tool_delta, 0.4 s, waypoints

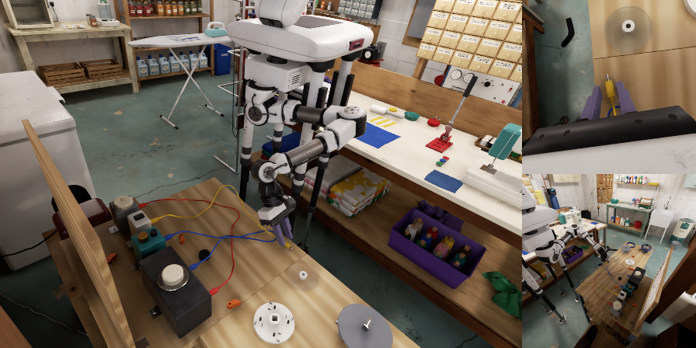R 133 680 631, 37 87 -33, -66 -1 -76, 28. Base. Camera 710, 5 58 82, 100 -9 0

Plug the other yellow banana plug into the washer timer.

R492500516 B500500500
